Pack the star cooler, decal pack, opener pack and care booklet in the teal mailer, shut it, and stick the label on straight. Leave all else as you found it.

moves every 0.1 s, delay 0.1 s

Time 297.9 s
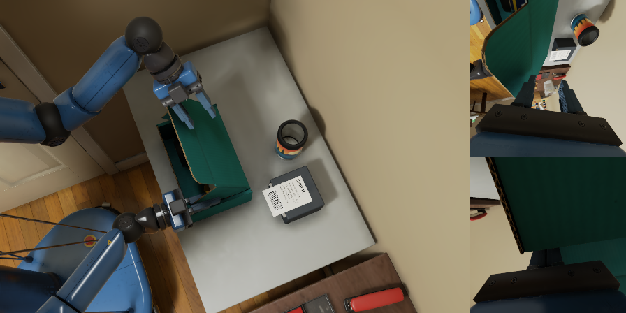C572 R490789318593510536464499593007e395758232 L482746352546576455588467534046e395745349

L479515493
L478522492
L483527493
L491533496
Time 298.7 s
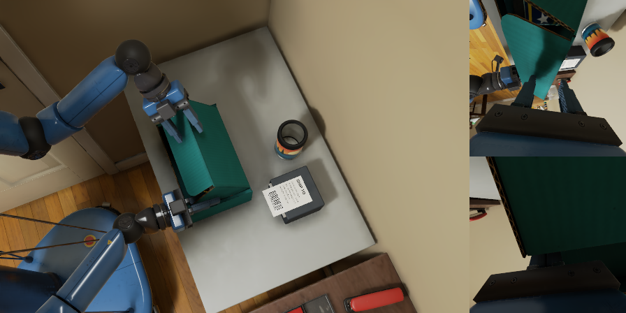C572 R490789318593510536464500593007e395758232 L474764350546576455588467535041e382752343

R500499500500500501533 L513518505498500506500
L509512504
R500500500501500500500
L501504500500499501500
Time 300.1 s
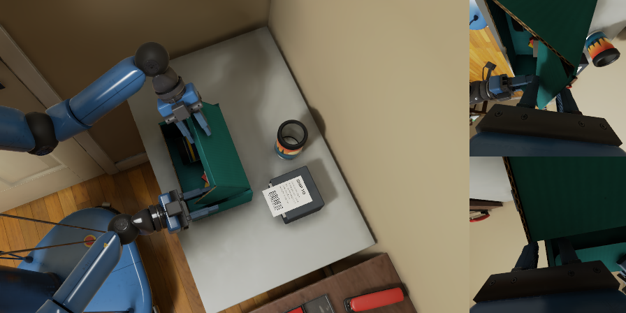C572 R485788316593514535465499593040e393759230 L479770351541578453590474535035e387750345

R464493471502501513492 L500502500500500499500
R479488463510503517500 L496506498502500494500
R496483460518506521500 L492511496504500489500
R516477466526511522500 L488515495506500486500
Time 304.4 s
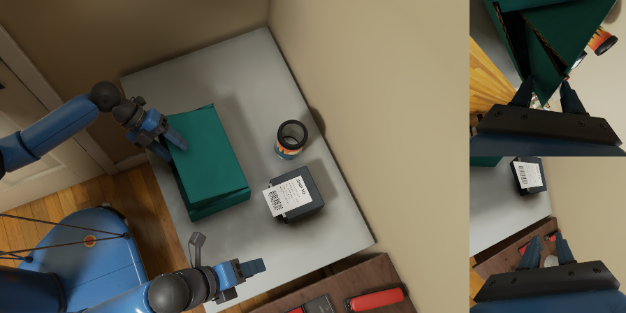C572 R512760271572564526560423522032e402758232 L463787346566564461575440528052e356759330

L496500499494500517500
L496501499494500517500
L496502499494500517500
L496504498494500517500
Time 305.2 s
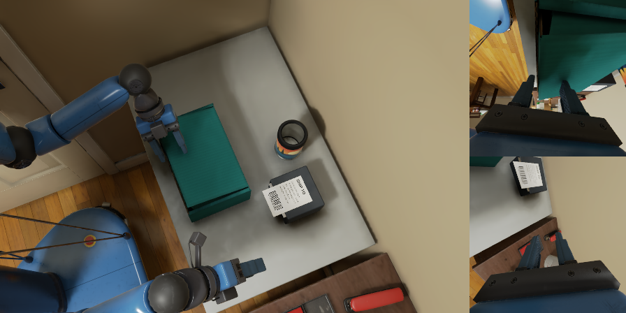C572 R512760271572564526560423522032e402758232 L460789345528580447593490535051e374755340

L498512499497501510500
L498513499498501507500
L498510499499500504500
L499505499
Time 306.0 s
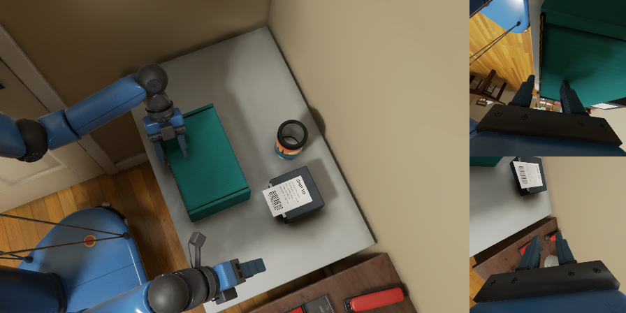C572 R512760271572564526560423522032e402758232 L459795345514581442594508534051e380753342

L503476499499498501460
L518474496497494498460
L533480492496489495460
L543487489495486493500
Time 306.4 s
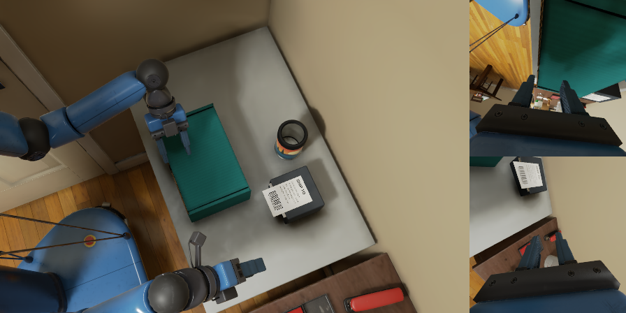C572 R512760271572564526560423522032e402758232 L464787343519579441591508540051e382753343

L547492488495484492500
L541496491496485492460
L531497494498489493500
L517498497499494496500
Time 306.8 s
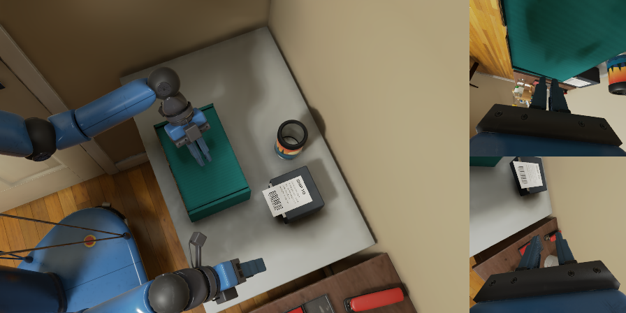C572 R512760271572564526560423522032e402758232 L483784339539572443581502558004e386751342

hold
hold
hold
B499500501
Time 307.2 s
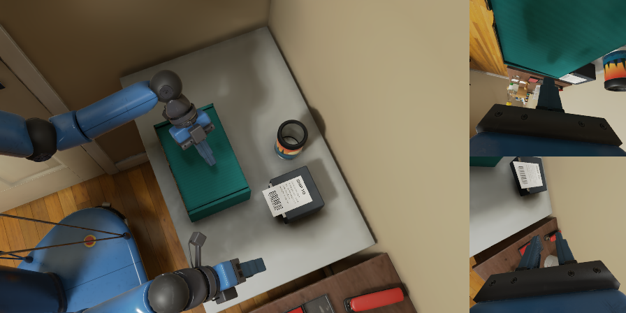C572 R512760271572564526560423522032e402758232 L485783338543571444579501561000e387751342

B497497510
B492492527
B487487544
B483484555
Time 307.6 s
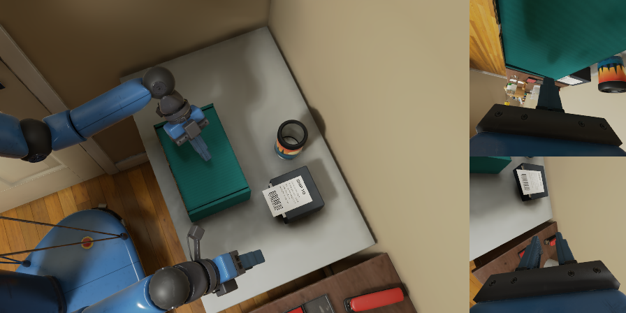C572 R511760278570564530559423525032e403758232 L481784343546571446576501565000e383751341

B482483558
B483485555
B487488544
L502501501 B492492528
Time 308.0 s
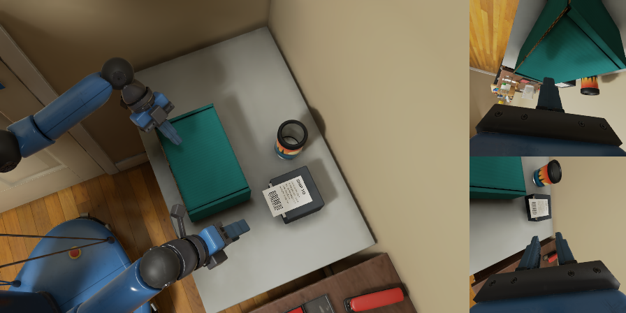C572 R502759294565564542554423535032e404758231 L462783353554571455564500577000e366751336

hold
hold
hold
hold
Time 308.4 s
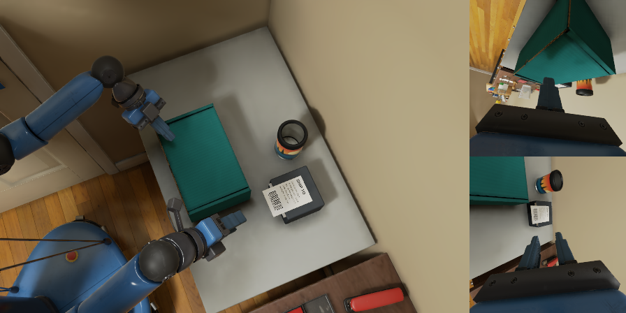C572 R501760297563564543553423536032e405758231 L459783355556571456561500579000e362751333

hold
hold
hold
hold
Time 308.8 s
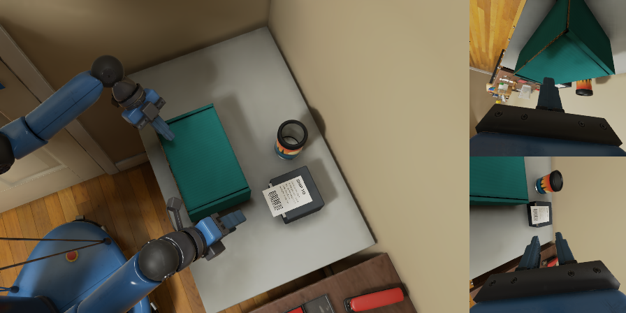C572 R501760297563564543553423536032e405758231 L459783355556571456561500579000e362751334

hold
hold
R502508503490490490500
R505516505480480480500
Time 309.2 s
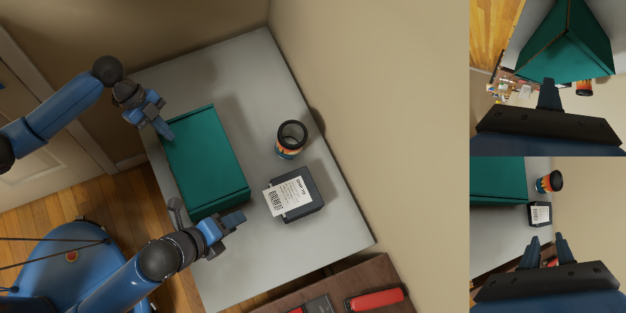C572 R502760297564564543550423539032e405758231 L459783355556571456561500579000e362751334

R507522506473476475500
R508524507470474472500
R507524508468474471500
R507524508466476471500
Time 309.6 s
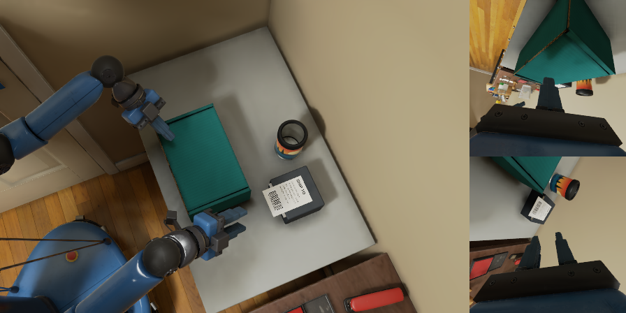C572 R505770300571556544499439579032e402758229 L459783355556571456561500579000e362751334

R507524508465477472500
R507524507465478472500
R508523507464479472500
R508523507463480472500
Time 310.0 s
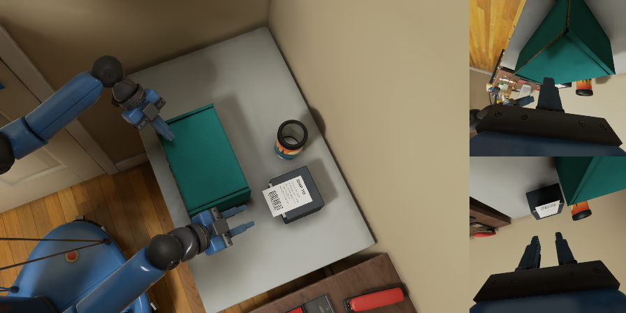C572 R508781304578546542454497589032e400758228 L459783355556571456561500579000e362751334

R507523507462482472500
R507524507462484473500
R507523507462485474500
R506521507463487475500
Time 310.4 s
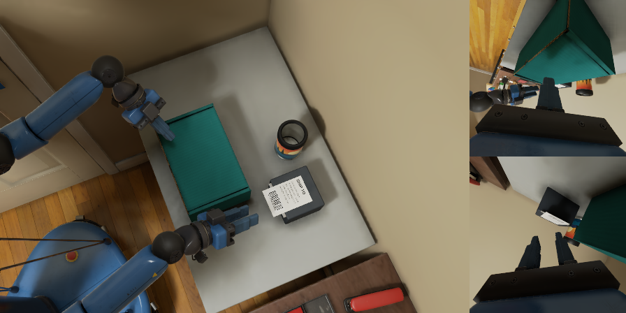C572 R512792307584536540447563556032e403758230 L459783355556571456561500579000e362751334

R506520506464489477500
R506518506466490479500
R505515504472493483500
R503511503479495487500
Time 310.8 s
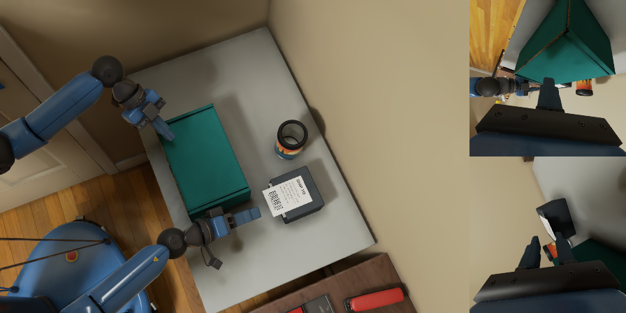C572 R514800310588527538468595506032e407757235 L459783355556571456561500579000e362751334

R501506502488497492500
hold
hold
hold
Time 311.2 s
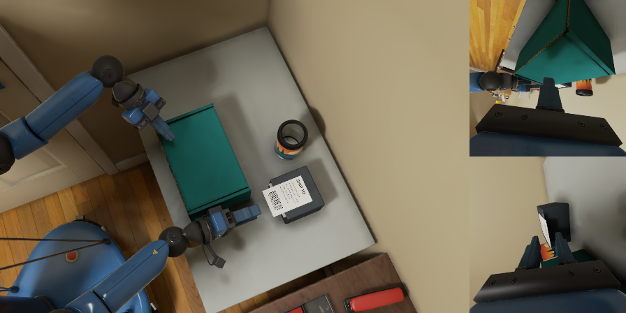C572 R515803311590524537478597490032e409757238 L459783355556571456561500579000e362751334

hold
hold
R511502504
R521505508
R522503509
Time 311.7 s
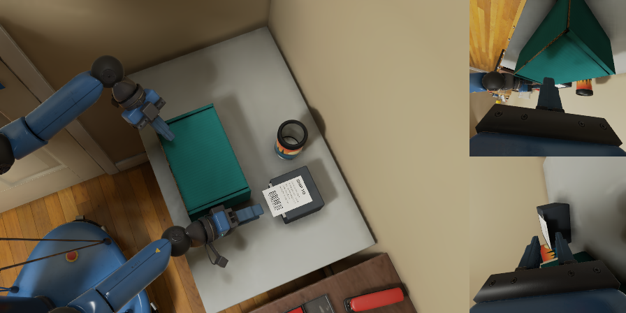C572 R518803312590524537478597491032e411756239 L459783355556571456561500579000e362751334

R517502508
R514500506
R512499505
R508499503
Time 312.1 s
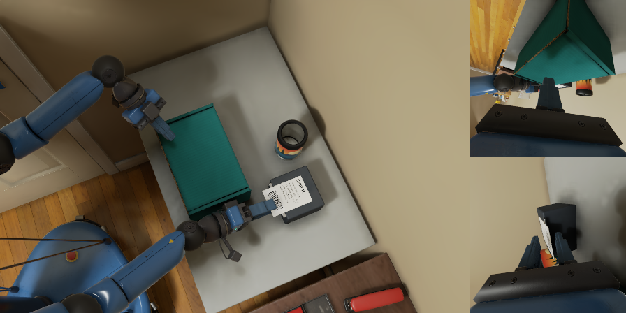C572 R525804315590524537478597491032e419754245 L459783355556571456561500579000e362751334

hold
hold
R499500500500500500495
hold
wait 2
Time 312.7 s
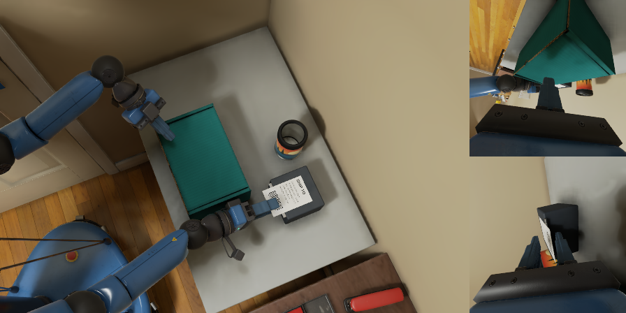C572 R527804315590524537478597491032e421753247 L459783355556571456561500579000e362751334

hold
R500500500500500500495
hold
R500499500500500500495
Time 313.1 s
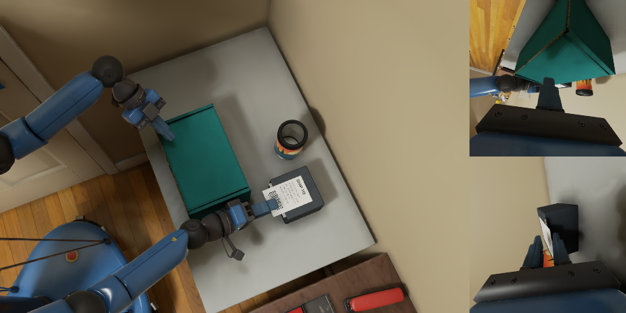C572 R527804316590524537478597490022e421753247 L459783355556571456561500579000e362751334

hold
R500500500500500500495
hold
R500499500500500500497
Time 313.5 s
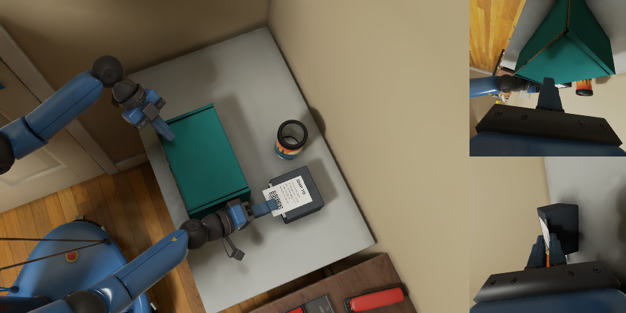C572 R527804316590524537477597490012e421753247 L459783355556571456561500579000e362751334

hold
R500500500500500500497
hold
hold
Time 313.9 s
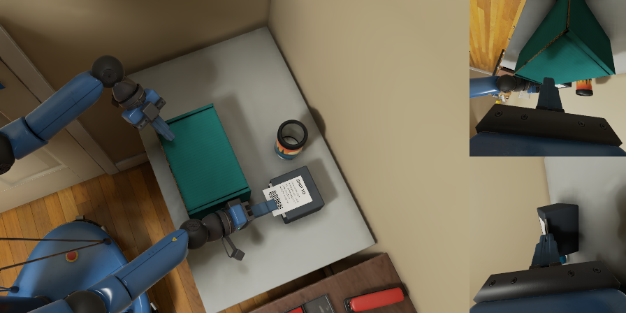C572 R527804316590524537478597491001e421753247 L459783355556571456561500579000e362751334

hold
hold
hold
hold
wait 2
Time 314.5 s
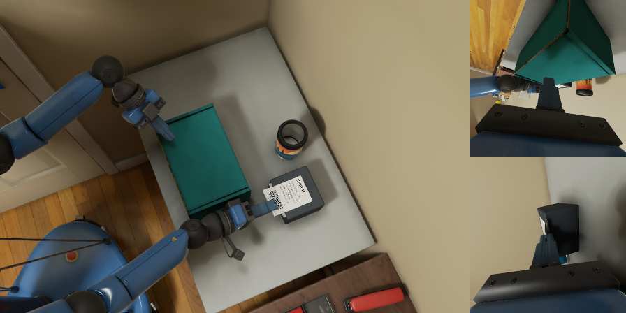C572 R527804316590524537478597491001e421753247 L459783355556571456561500579000e362751334

hold
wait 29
R501493500 L514496507
R502484500499500502500 L529492514
R503476501 L537489518
